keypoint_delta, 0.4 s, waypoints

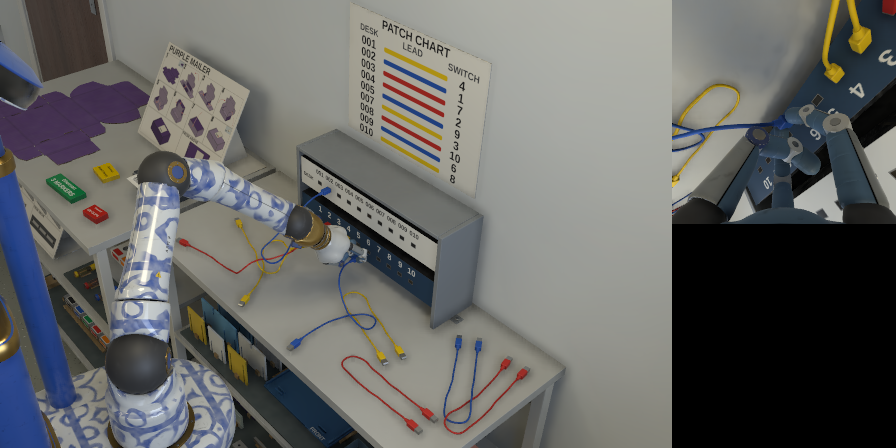R 46 1203 1496, 52 74 44, 55 -68 48, 19, tips 0 27 99, 12 3 143, -12 4 144. Base. Camera 1291, 0 59 80, 100 0 0

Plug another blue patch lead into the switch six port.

R509498510510492504494512490t500501503i486497493m514497493 B500500500
